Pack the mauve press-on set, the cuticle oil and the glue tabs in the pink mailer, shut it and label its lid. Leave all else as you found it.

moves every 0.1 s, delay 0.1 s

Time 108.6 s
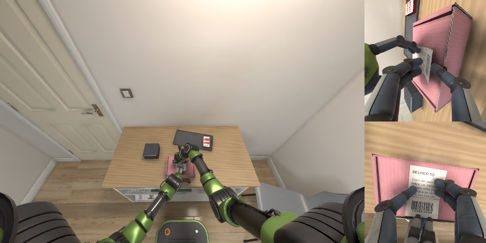C548 R497735359501599517598496520035t500474645i512526647m488525647e542653275 L497733340517556581497582443015t500519646i512486647m488487646e440660238

Rm500499500 L499498491t500497499
Rt500493502 L499500496t500499500
L499500497t500500501
Rm500500499 L500500496t500500501
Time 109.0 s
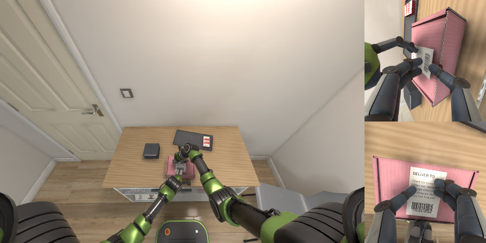C548 R497735360501598518598496519035t500473645i512526647m488525647e542653277 L497732338517557581497582443012t500515645i512486647m488487646e439660237

Rt500492502m500501500
hold
L500500499
hold
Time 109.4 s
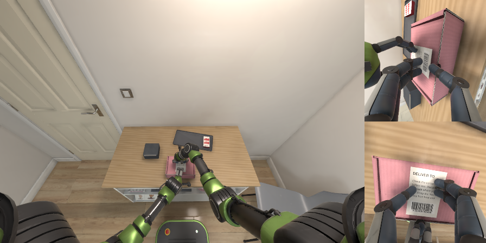C548 R497735360500598517598496519035t500473645i512526647m488525646e542653276 L497732337517557581497582443012t500515645i512486647m488487646e439660236

Rm500502501
hold
hold
hold
Rt500491502m500503501 L499501501
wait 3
Rm500504501 L499498490t500504500i500495500m500495500
R501508498 L497494480t500513500i500487500m500487500
